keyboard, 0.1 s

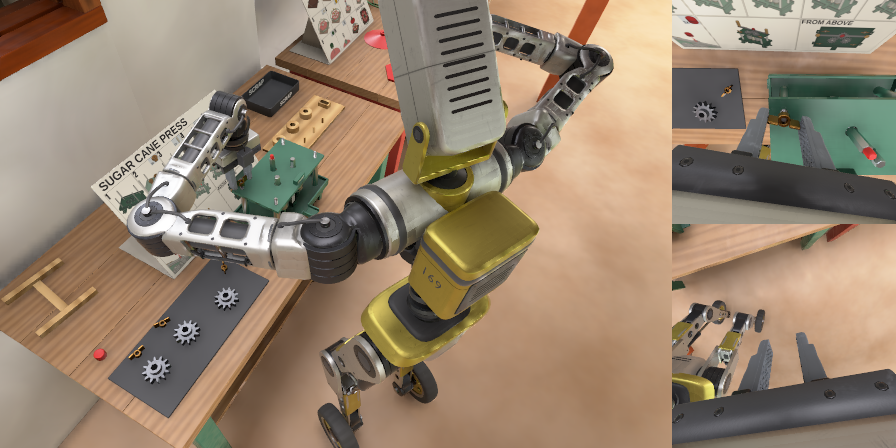R 307 668 929, 0 100 1, 50 0 86, 30. L -194 768 726, 0 100 0, 65 0 76, 37. Base. Camera 975, 4 79 61, 100 -5 0

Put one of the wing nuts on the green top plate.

L> f2 x10
